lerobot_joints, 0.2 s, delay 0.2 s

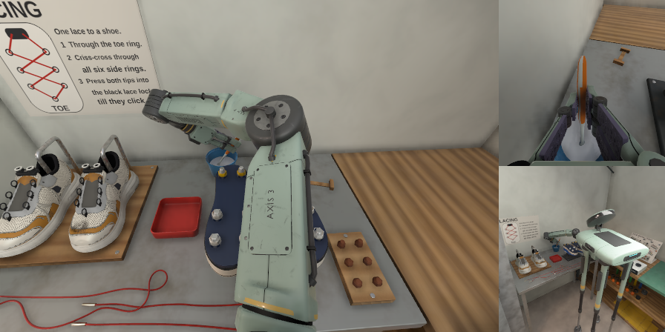R joints 7 112 -108 77 76 -110 -55, 833 124 107, 32 -69 -65, -91 -42 0, 12. Torso joints 599. Base. Head 6 40. Camera 241 8 518, 76 8 -64, 10 -99 0
{"j1.pos": 7.3, "j2.pos": 111.9, "j3.pos": -108.1, "j4.pos": 76.8, "j5.pos": 76.4, "j6.pos": -109.7, "j7.pos": -54.7, "grip.pos": 10, "t1.pos": 599.1, "forward.pos": 0.0, "left.pos": 0.0, "turn_left.pos": 0.0, "pan.pos": 5.8, "tilt.pos": 40.0}

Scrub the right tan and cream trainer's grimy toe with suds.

{"j1.pos": 6.8, "j2.pos": 111.8, "j3.pos": -108.3, "j4.pos": 75.8, "j5.pos": 76.1, "j6.pos": -109.6, "j7.pos": -55.2, "grip.pos": 0, "t1.pos": 599.2, "forward.pos": 0.0, "left.pos": 0.0, "turn_left.pos": 0.0, "pan.pos": 5.7, "tilt.pos": 39.9}
